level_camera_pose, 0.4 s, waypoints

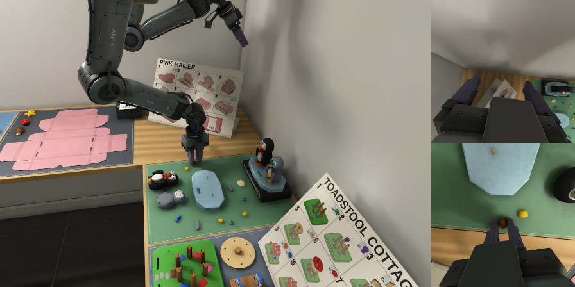R -50 716 863, 0 100 0, -87 0 -50, 23. L 123 334 1204, 55 83 9, 15 0 -99, 94. Base. Camera 1514, 3 59 81, 100 -5 0
R488679466500600500413500450023 L531583551555583509515500401094 B500500500

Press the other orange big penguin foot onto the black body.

R488679466500600500413500450000
